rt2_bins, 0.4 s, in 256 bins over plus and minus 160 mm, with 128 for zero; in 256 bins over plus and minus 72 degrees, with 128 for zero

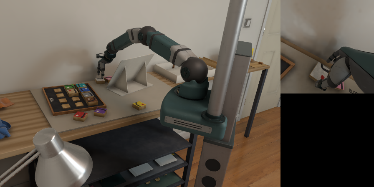R 713 -395 62, 5 16 -99, 70 -71 -8, 45, tips 15 6 124, 16 87 125, 6 44 74. Base. Camera -82 1109 708, 29 -86 -41, -93 -35 8

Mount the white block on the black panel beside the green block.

0 129 128 108 128 128 128 158 128 132 128 128 123 128 128 128 128 128 128 128
